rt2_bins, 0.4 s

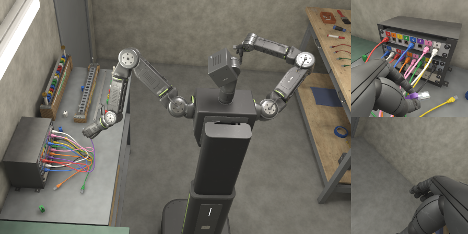R 545 -159 353, 0 0 -100, 100 0 0, 81, tips 13 -10 103, 18 89 104, 3 90 105, -11 90 102, -24 88 86. L 99 655 175, 47 41 -78, 71 -70 6, 3, tips 11 -27 105, 13 -47 106, 6 -38 53, -8 -36 47, -19 -35 43. Base. Camera -1159 343 1588, 70 -7 -71, -2 -100 8

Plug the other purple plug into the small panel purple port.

0 128 128 128 128 128 128 0 128 128 128 128 128 128 128 128 128 128 128 128 128 128 128 113 160 138 127 128 181 255 128 128 128 128 128 128 128 128 128 128 128 128 128 128 128 128 128 128
